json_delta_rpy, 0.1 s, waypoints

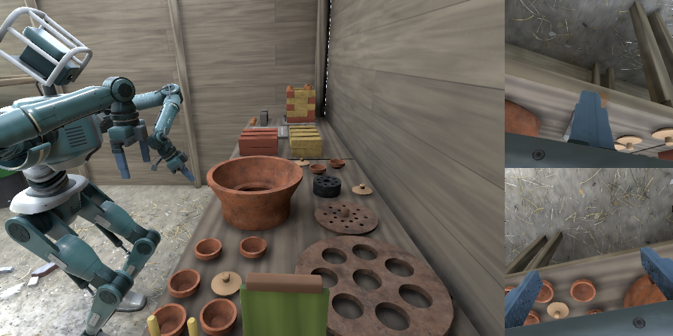R 429 -233 259, 0 0 -100, 0 100 0, 110. L 460 98 66, 49 15 -86, -20 98 6, 0. Base. Camera 835 -903 527, -10 92 -38, 99 9 -5

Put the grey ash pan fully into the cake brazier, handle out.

{"right": {"position": {"x": 0.0, "y": 0.3, "z": -0.1}, "rotation": {"roll": -0.3, "pitch": 0.1, "yaw": 0.2}}, "left": {"position": {"x": 37.6, "y": 27.6, "z": 25.3}, "rotation": {"roll": 0.0, "pitch": 0.0, "yaw": -0.1}, "grip": 0.36}, "base": {"forward": 0.2, "left": 0.0, "turn_left": 0.0}}
